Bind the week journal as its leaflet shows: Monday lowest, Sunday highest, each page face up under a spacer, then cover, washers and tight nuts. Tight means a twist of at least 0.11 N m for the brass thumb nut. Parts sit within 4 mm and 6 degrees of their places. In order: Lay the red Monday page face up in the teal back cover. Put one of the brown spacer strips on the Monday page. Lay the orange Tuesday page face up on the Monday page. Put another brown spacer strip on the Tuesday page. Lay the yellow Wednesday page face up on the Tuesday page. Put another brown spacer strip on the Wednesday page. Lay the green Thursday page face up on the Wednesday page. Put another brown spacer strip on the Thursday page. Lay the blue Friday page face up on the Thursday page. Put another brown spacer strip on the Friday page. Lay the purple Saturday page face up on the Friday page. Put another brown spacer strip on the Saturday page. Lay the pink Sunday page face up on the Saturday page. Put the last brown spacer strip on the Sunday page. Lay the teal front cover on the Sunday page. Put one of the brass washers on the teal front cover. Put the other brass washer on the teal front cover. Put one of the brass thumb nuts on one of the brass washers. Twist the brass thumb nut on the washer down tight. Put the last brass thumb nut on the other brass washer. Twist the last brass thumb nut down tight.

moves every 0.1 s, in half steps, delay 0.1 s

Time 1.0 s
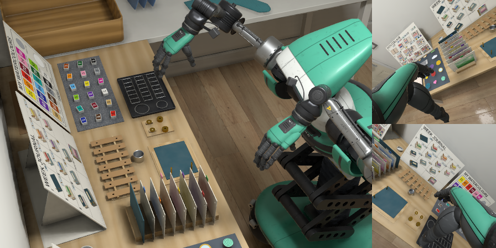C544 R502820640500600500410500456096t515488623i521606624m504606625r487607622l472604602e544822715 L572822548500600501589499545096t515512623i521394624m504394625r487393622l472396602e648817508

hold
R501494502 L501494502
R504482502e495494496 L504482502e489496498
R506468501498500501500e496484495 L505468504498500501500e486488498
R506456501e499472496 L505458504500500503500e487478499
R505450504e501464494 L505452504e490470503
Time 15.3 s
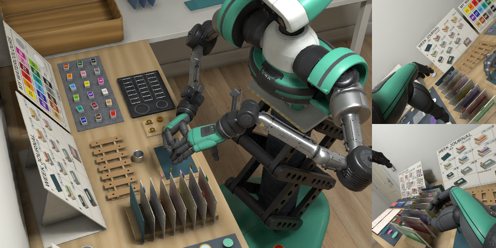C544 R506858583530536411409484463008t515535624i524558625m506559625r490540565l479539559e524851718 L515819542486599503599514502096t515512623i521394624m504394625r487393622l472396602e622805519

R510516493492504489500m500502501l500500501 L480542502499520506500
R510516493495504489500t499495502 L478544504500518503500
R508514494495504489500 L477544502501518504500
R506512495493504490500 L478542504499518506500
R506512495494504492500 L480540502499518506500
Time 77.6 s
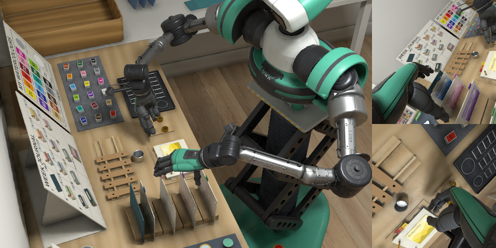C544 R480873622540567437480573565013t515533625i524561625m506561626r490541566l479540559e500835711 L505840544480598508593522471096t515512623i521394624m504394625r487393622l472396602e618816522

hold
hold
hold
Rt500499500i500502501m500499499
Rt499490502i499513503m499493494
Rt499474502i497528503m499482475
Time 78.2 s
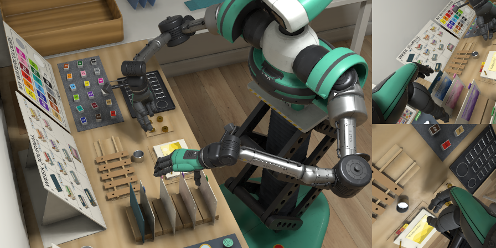C544 R477869623538571441479569569014t515532625i524562626m506561625r490541566l478540559e499834709 L505840544480598508593522471096t515512623i521394624m504394625r487393622l472396602e618816522

Rt500464500i494535499m500485461
Rt501465497i495531496m501492461
Ri494518495m501498476
hold
Rm500500495
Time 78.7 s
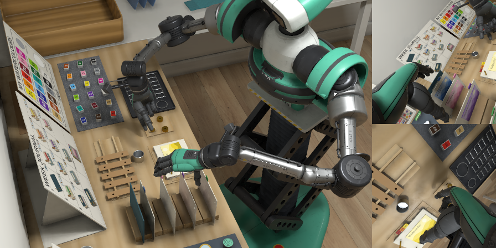C544 R477869623538571441479569569068t515490624i517604624m506543579r490541566l478540559e499834709 L505840544480598508593522471096t515512623i521394624m504394625r487393622l472396602e618816522

Ri499501500
hold
Rm500500499
hold
R498498497499492506500t500511502i500495502
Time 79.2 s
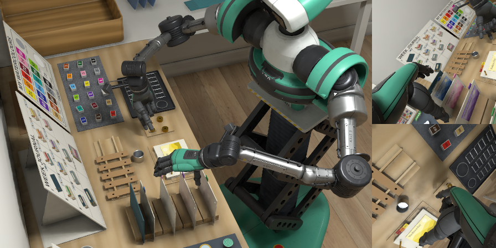C544 R477869623538571441479569569071t515488623i515606624m506544575r490541566l478540559e499834709 L505840544480598508593522471096t515512623i521394624m504394625r487393622l472396602e618816522

R493494493499480516500t500515501i500490501
R486490491497466527500t500515498i500489501
R481488487497452537500t500511493i500488497
R479488485496444542500t500511486i500488490
R479486485494442544500t501510485i501486483
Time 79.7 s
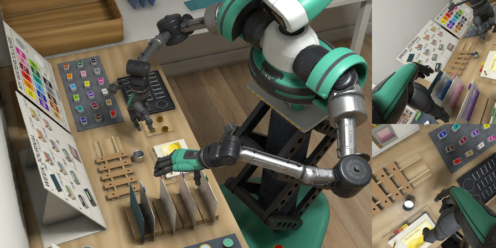C544 R474867620538578451445562556044t515507620i515590624m506543575r490541566l478540559e497832708 L505840544480598508593522471096t515512623i521394624m504394625r487393622l472396602e618816522

R478486486493442545500t501511489i501489486
R478486486493444545500t501513494i501490492
R481488487494444544500i501490498
R481488487494442544500t500504499i500494499
R481490487493440542500i501495500
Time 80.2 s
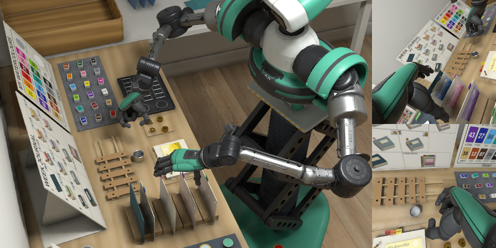C544 R468864617526590465406532512018t517524606i517571608m506543575r490541566l478540559e497827713 L505840544480598508593522471096t515512623i521394624m504394625r487393622l472396602e618816522

R481494487494438539500
R479498485496436535500
R478504486495436531500t501503500
R478510486497434527500t500502500i500497499m500500499r500500499
R476514488499432523500t501501500i500499500m500500499r500499500
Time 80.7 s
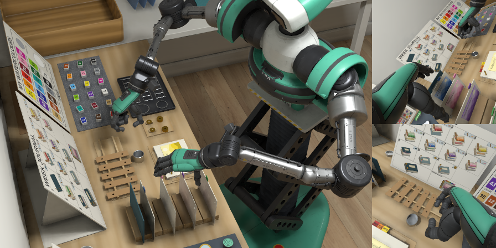C544 R462864614513596474411500454015t517525606i517568608m506543574r490541566l478540559e499822720 L505840544479598509593522471096t515512623i521394624m504394625r487393622l472396602e618816522

R478516486501430519500t500501500i500498499
R477518485503430518500i500501500m500500501
R477520485505430516500m500500501
R478522486505428516500
R479522485505428516500
